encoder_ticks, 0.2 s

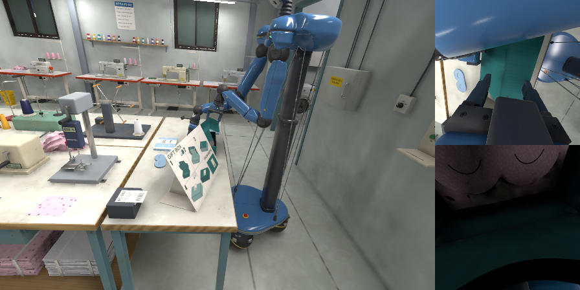R joints -26 21 61 1 -63 -161, 576 25 867, 29 16 -94, -12 98 13, 94. L joints -27 -4 125 -2 -106 -60, 404 57 1029, 24 -9 -97, -97 -7 -23, 70. Torso joints 816. Base. Camera 360 1358 1487, 0 -90 -44, -100 -3 7
1758,2291,2744,2060,1329,219,94,1738,2002,3465,2028,842,1365,70,816,0,0,2048

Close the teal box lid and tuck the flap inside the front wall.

1757,2289,2746,2060,1331,219,94,1741,2010,3458,2028,841,1363,70,816,0,0,2048
